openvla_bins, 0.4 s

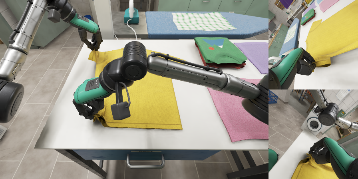R -123 72 385, -10 64 76, -100 -7 -7, 0, tips 12 51 120, 25 51 124, 3 59 126, -12 51 122, -28 52 110. L -179 -177 552, -9 62 78, -95 19 -26, 0, tips 13 -48 120, 17 -60 125, 3 -55 125, -12 -51 122, -27 -53 109. Base. Head 0 42. Camera 1282, 0 -64 -76

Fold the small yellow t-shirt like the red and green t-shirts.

141 125 122 127 116 138 0 128 128 128 128 128 128 128 128 128 128 128 128 128 128 128 164 118 115 133 138 155 0 128 128 128 128 128 128 128 128 128 128 128 128 128 128 128 128 128 128 128 128
